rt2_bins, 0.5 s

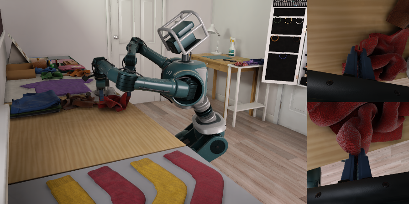R 348 -44 885, 8 -19 -98, 40 -89 21, 4. L 493 37 883, 2 -18 -98, 13 -97 19, 4. Base. Camera 265 1543 1337, -4 -95 -30, -100 4 1

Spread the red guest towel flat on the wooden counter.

0 128 128 149 128 128 128 255 128 128 149 128 128 128 255 128 128 128
